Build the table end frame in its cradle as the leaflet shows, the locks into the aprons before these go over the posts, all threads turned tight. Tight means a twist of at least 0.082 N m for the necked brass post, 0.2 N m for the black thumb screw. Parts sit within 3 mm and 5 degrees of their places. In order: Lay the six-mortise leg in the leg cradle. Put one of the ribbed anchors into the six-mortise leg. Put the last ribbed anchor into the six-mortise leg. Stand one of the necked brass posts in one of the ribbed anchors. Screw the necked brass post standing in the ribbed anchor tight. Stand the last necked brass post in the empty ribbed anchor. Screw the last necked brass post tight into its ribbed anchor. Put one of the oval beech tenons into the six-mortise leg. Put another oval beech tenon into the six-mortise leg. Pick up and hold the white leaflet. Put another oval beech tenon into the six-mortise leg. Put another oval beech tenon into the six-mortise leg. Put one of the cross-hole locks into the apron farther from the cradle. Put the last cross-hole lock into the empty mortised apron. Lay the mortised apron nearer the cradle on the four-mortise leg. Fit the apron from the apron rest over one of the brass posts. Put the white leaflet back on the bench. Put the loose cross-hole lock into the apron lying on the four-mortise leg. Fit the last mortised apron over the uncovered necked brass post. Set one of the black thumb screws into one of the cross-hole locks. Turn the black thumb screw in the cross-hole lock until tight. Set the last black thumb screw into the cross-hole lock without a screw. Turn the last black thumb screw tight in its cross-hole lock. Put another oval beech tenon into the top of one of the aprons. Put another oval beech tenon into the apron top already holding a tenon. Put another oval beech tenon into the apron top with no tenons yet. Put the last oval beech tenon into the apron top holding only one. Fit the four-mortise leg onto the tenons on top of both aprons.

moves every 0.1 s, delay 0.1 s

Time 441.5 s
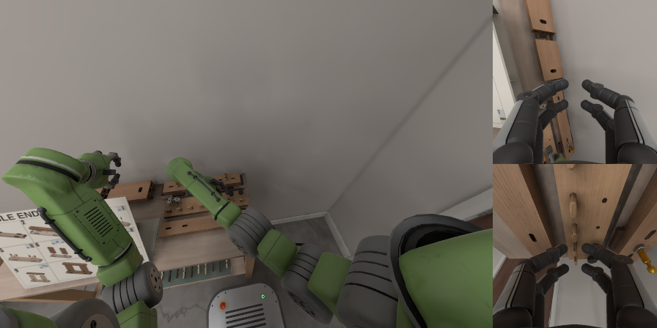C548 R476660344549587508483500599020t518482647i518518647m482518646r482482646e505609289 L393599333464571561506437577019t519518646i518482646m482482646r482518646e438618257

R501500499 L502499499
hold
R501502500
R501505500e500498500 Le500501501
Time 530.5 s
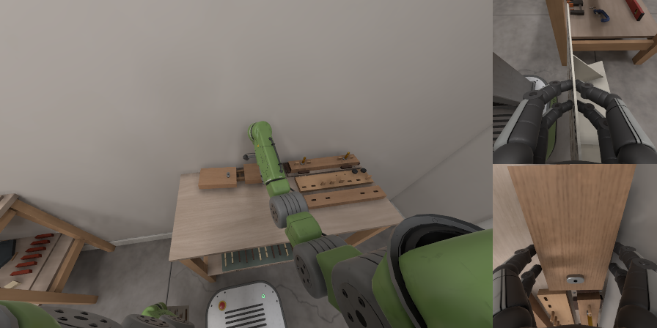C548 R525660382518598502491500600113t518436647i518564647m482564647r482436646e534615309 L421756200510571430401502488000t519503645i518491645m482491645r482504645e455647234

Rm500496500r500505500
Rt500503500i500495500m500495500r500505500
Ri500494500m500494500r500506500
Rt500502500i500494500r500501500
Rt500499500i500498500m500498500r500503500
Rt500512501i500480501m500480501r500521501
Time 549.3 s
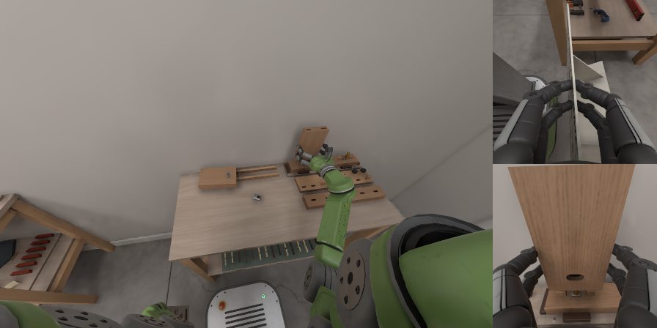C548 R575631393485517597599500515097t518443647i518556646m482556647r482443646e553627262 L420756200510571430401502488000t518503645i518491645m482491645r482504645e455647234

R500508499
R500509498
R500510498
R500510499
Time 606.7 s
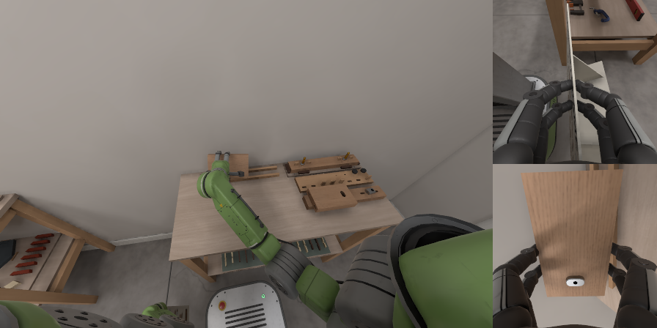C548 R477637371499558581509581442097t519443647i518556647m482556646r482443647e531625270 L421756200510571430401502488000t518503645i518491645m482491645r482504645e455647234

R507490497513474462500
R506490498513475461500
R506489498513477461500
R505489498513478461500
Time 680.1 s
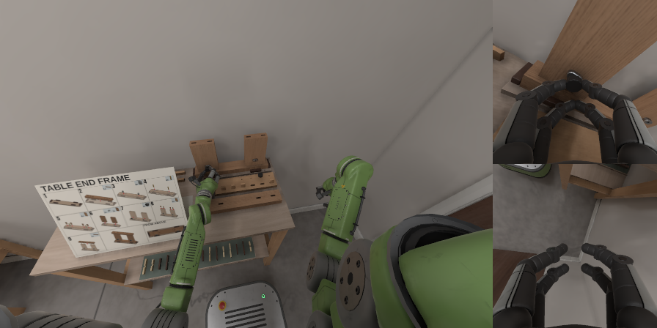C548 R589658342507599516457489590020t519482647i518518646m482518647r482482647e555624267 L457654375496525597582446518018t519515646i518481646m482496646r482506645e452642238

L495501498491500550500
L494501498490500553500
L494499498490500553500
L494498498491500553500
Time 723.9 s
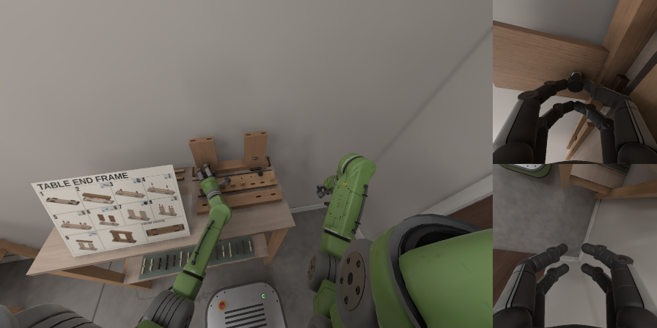C548 R589655342507599516457489590020t519482647i518518646m482518647r482482647e555622267 L450649375456503590509600501018t518517646i518483646m482494642r482505642e455635246

L499497499498500512500r500487493
Lm500514493
hold
Lt500485494i500521491m500510495r500490495
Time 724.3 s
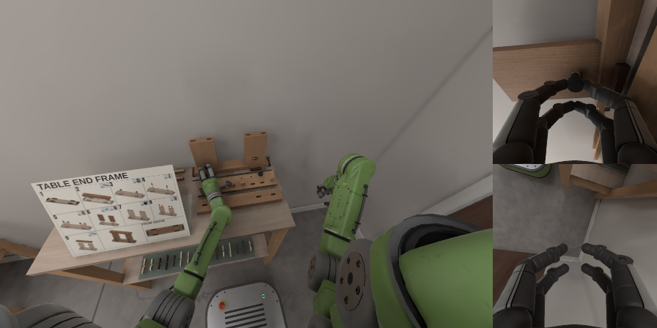C548 R589655342507599516457489590020t519482647i518518646m482518647r482482647e555622267 L450648375456498590490599497018t518518647i518483646m482494642r482505642e455635246

L500499499501500498500t500495499i500507498m500504499r500497499
L500500499501500497500t500501500i500499500m500499500r500501500
L500500499501500494500t500501500i500499500m500499500r500501500
L499501499501500490500t500501500i500498500m500498500r500501500
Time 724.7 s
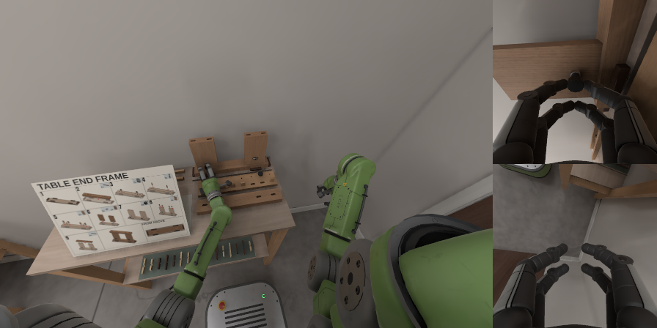C548 R589655342507599516457489590020t519482647i518518646m482518647r482482647e555622267 L450648375456499590493600498022t518519647i518482647m482493643r482507643e455635246

L499502499501499474500t500502500i500498500m500498500r500502500
L500503499501498458500t500504500i500496500m500493501r500507501
L502503499503498450500t500504499i500496499m500489502r500511502
L503504499505497449500i500498500m500489503r500512503
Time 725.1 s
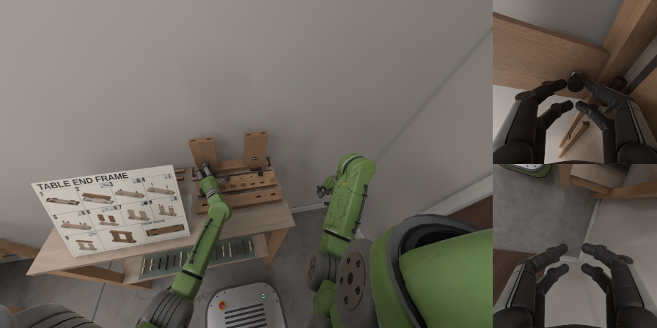C548 R589655342507599516457489590020t519482647i518518646m482518647r482482647e555622267 L451649375458515589536593501028t518523647i518479647m482489644r482511643e455633245

L503504499507496450500t500499500m500492502r500509502
L504503499508496450500m500495501
L504502499509496450500m500497501r500503501
L505501500509496450500
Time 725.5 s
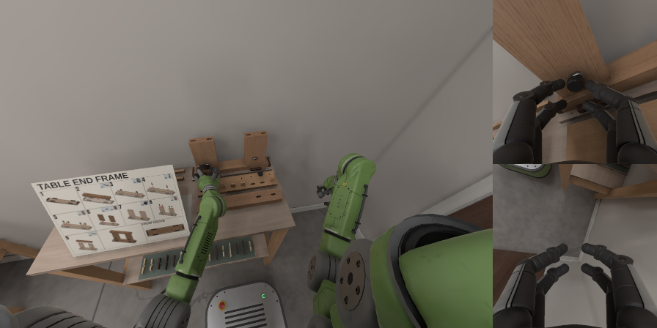C548 R589655342507599516457489590020t519482647i518518646m482518647r482482647e555622267 L453651375470531590588546513029t518523647i518477647m482479646r482521646e454632244

L505501500510496450500
L505500500512497450500r500501500
L505500500514498451500
L504499501515499454500
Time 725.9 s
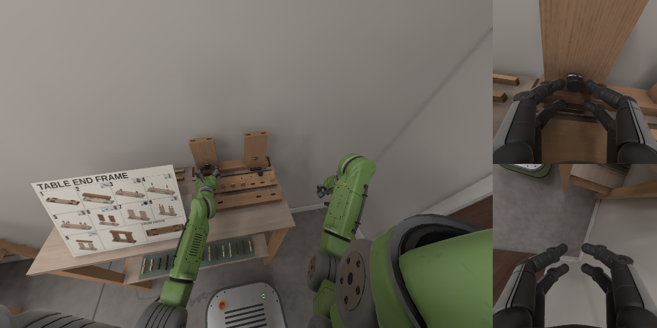C548 R589655342507599516457489590020t519482647i518518646m482518647r482482647e555622267 L455652376489531594595475519029t518522647i518477647m482478647r482522646e452634240

L502499500510499471500
L501499499505500489500
L501500499501500498500
hold
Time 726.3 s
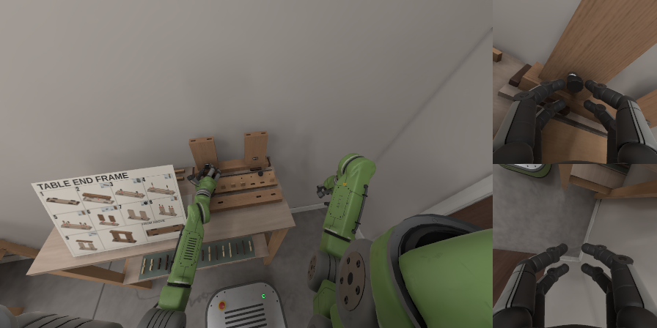C548 R589655342507599516457489590020t519482647i518518646m482518647r482482647e555622267 L457651376497521598580442515029t518522647i518477647m482478647r482523646e452636238

hold
Lt500496500i500503500m500503500r500498500
Lt500494500i500506500m500505500r500496500
Lt500494500m500505500r500496500
Lt500499500i500506500m500505500r500496500
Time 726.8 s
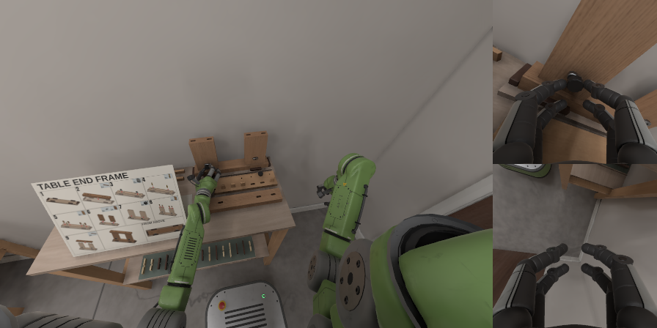C548 R589655342507599516457489590020t519482647i518518646m482518647r482482647e555622267 L457652376497522598580442515023t518519647i518480647m482481647r482520646e452636238

Lt500500499i500501499m500504500r500496500
Lr500496500
Lt500486495i500517493m500514494r500487495
L500499499t500476490i500531486m500527486r500474487
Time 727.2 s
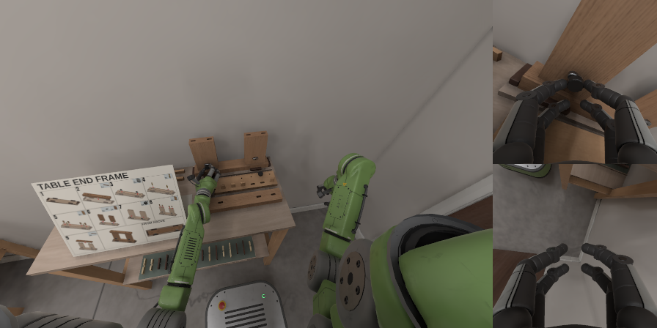C548 R589655342507599516457489590020t519482647i518518646m482518647r482482647e555622267 L457652376497522598580442515023t518520647i518481647m482485647r482516646e452636238

L500499499500500504500t500469484i500541476m500535477r500466478
L497500499497500521500t500472486i500538479m500524485r500476486
L495501499493500540500t500474487i500536481m500520488r500479488
L494500498491500550500t500476489i500534483m500518490r500482490
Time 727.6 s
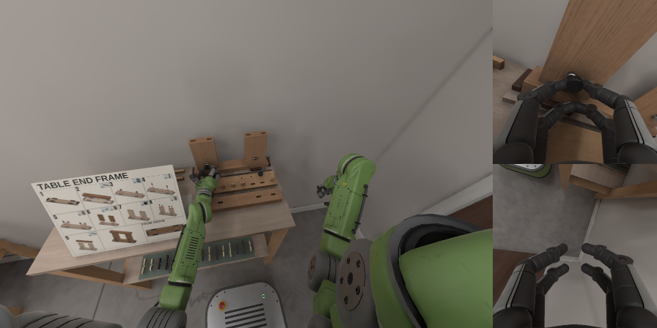C548 R589655342507599516457489590020t519482647i518518646m482518647r482482647e555622267 L456652376493524597590459517018t518517646i518482646m482496641r482506642e452636239

L494499498491500552500t500477490i500532484m500517491r500483491
L494498498491500552500t500478491i500531485m500516492r500484492
L494497498491500552500t500480491i500530486m500515492r500485493
L494496499491500552500i500529487m500513493r500486493
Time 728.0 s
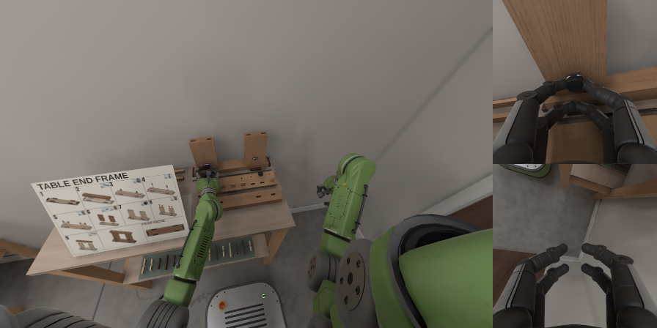C548 R589655342507599516457489590020t519482647i518518646m482518647r482482647e555622267 L453652376474525593593533517019t519517647i518482646m482496642r482506642e453635241

L495495499491500552500t500482492i500527488m500511494r500488494
L496494499491499552500t500483493i500525490m500510495r500490495
L497493499491499552500i500524490m500509495
L498493499491500552500t500484494i500523491m500508496r500491496
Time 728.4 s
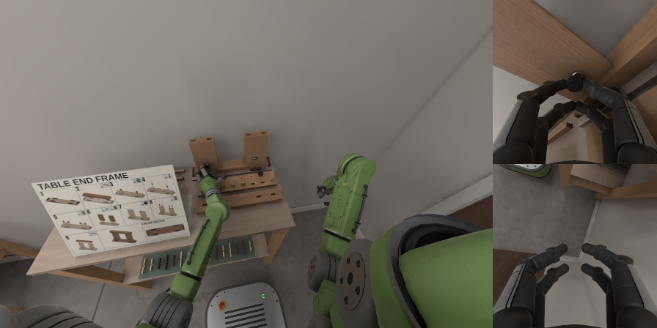C548 R589655342507599516457489590020t519482647i518518646m482518647r482482647e555622267 L451650375459512590545589508019t519517647i518482647m482496642r482507642e454634245

L498493500491500549500r500492496
L499495500495500532500t500485494i500522491
Lm500507497r500493497
Li500521492
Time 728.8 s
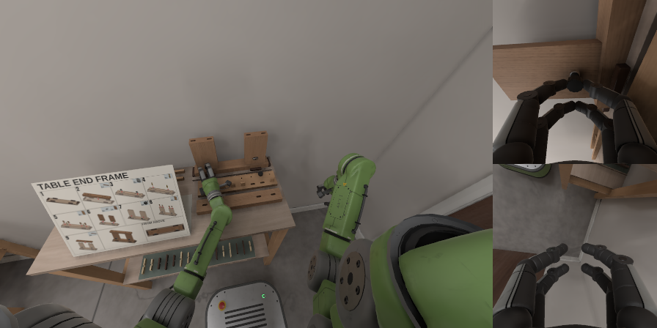C548 R589655342507599516457489590020t519482647i518518646m482518647r482482647e555622267 L450648375456498590490600498019t519517647i518482647m482495642r482507642e455635247

L500499500500500499500
Lt499485494m500506497r500494497
Lt499486494i501520492
Lt500489496i500515495m500505498r500495498
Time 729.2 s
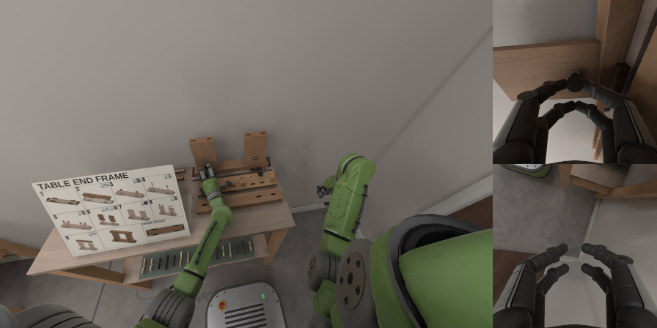C548 R589655342507599516457489590020t519482647i518518646m482518647r482482647e555622267 L450648375456498590490599498019t519517647i518482647m482495642r482507643e455635247

L500499499501500498500t500496499i500505499m500502500r500498500
L499499499501500496500t501500500i500499500m500499500r500501500
L499500499501500494500t500501500i500499500m500499500r500501500
L500500499501500489500t500501500i500498500m500498500r500502500
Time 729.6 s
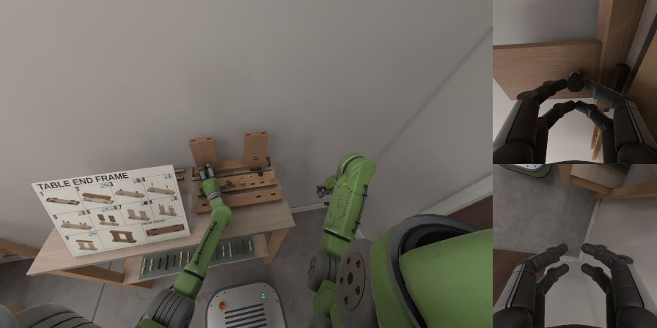C548 R589655342507599516457489590020t519482647i518518646m482518647r482482647e555622267 L450648375456499590493600498022t519519647i518481647m482494643r482508643e455635246

L500502499501499474500t500502500i500498500m500498500r500502500e499499498
L500503499501498458500t500504499i500495500m500492501r500507501
L501503499503498450500t500504499i500497500m500488502r500509502
L503503499505497449500t500502500i500499500m500488503r500510503
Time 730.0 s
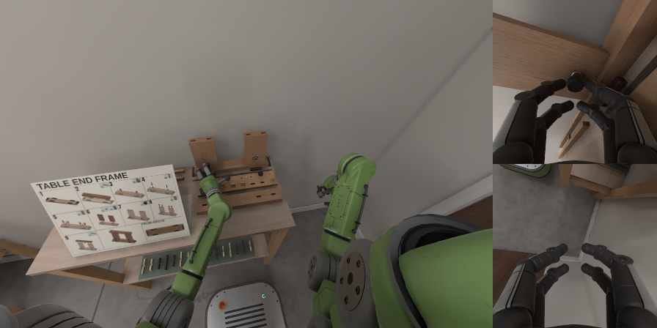C548 R589655342507599516457489590020t519482647i518518646m482518647r482482647e555621267 L451649375458515589535594501029t519522647i518478647m482490643r482512644e455634245

L503504499507496449500m500491502r500508502
L504504499508496450500t500499500
L504503499509496450500m500497501
L505501500510496450500
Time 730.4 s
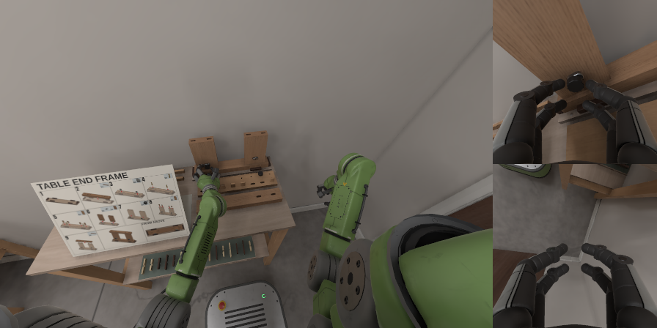C548 R589655342507599516457489590020t519482647i518518646m482518647r482482647e555621267 L453651375471531590588546513030t519523647i518477647m482479646r482521646e454632244

L505501500510496450500
L505501500511497451500
L505499500514498451500m500499500r500501501
L504499500515498454500
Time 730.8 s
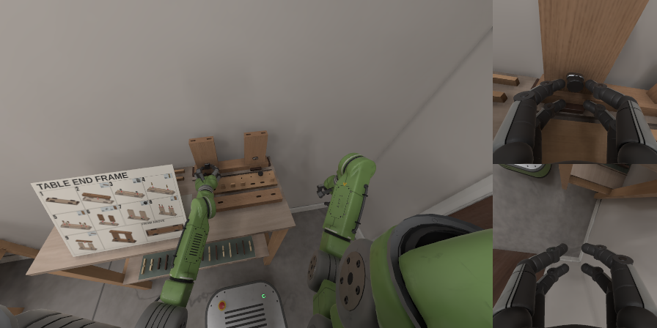C548 R589655342507599516457489590020t519482647i518518646m482518647r482482647e555621267 L456652376489531594595476519029t519523647i518477647m482478647r482522646e452634241

L502499500510499470500
hold
hold
hold
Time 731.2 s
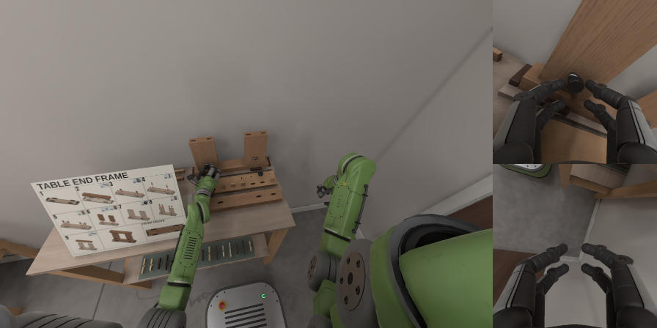C548 R589655342507599516457489590020t519482647i518518646m482518647r482482647e555621267 L457651376497522598580442516029t519523647i518477647m482477647r482523647e452636238

Lt500497500i500504500m500503500r500496500
L500500499501500500500t500495500i500506500m500505500r500494500
L501500499t500495500i500506500r500494500
Lt500497500i500506500m500505500r500494500
Lt500500499i500502499m500505500r500494499
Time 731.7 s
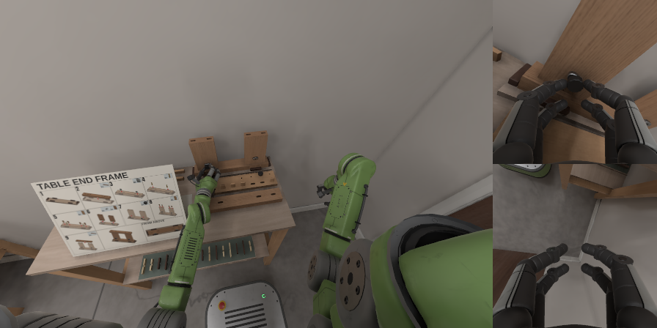C548 R589655342507599516457489590020t519482647i518518646m482518647r482482647e555621267 L457651376497521598580442515022t519519647i518481648m482481647r482518647e452637238

Lm500505500r500494500
Lm500505500r500494500
L500499499m500505500r500495500
Lt500501500m500505500r500494499
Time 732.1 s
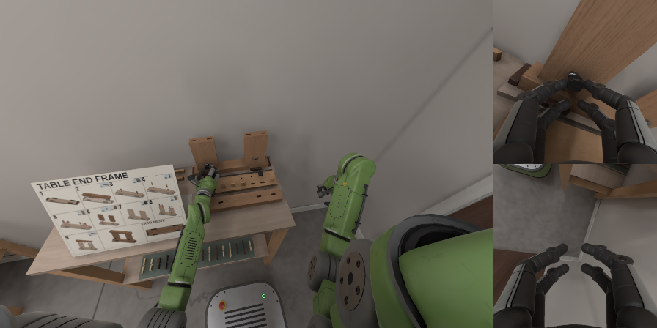C548 R589655342507599516457489590020t519482647i518518646m482518647r482482647e555621267 L457651376497521598580442515023t519520646i518481647m482487647r482511647e452637238

Lm500505500r500494500
Lm500505500
Lm500505500
Lt500494499i500510497m500509496r500492496
Lt500483493i500526488m500523486r500476485
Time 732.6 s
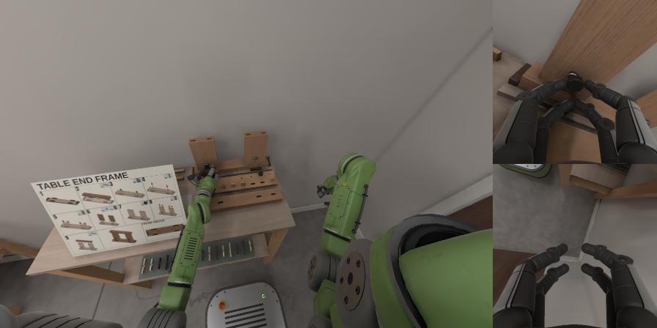C548 R589655342507599516457489590020t519482647i518518646m482518647r482482647e555621267 L457651376497521598580442515024t519521646i518481647m482492647r482506647e452637238

Lt500475488i500538479m500534476r500466475
Lt500481491i500531484m500527482r500472481
L499499499499500504500t500479490i500534482m500530480r500469479
L498500499496500523500t500476489i500537479m500533477r500466476
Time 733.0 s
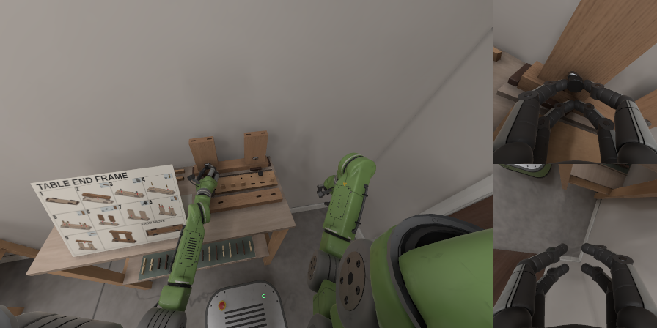C548 R589655342507599516457489590020t519482647i518518646m482518647r482482647e555621267 L457651376497521598580442515019t519518645i518483646m482494645r482504646e452637238

L496501498492500544500t500475487i500539476m500535474r500465473
L494500498491500555500t500474486i500540475m500536473r500464472
L494499498490500556500
L495498498491500550500
